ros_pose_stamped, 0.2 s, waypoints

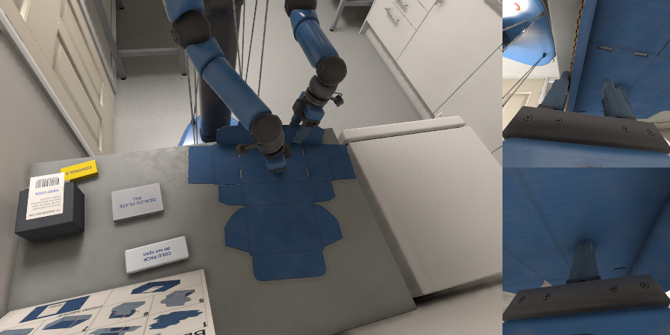R 510 34 19, 1 35 -94, -98 17 5, 0. L 422 115 65, 10 -23 -97, 97 -18 15, 53. Base. Camera 886 -272 756, -46 26 -85, 30 95 12
right_pose: {position: {x: 0.5097, y: 0.0335, z: 0.0189}, orientation: {x: -0.632, y: 0.755, z: 0.130, w: 0.118}}
right_gripper: {position: 0.0000}
left_pose: {position: {x: 0.4219, y: 0.1149, z: 0.0648}, orientation: {x: 0.769, y: 0.627, z: -0.033, w: 0.124}}
left_gripper: {position: 0.0527}
base: {forward: 0.0000, left: 0.0000, turn_left: 0.000}

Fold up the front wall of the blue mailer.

right_pose: {position: {x: 0.5069, y: 0.0330, z: 0.0106}, orientation: {x: -0.632, y: 0.755, z: 0.134, w: 0.113}}
left_pose: {position: {x: 0.4531, y: 0.1097, z: 0.0629}, orientation: {x: 0.767, y: 0.630, z: -0.032, w: 0.121}}
left_gripper: {position: 0.0405}
base: {forward: 0.0000, left: 0.0001, turn_left: 0.000}
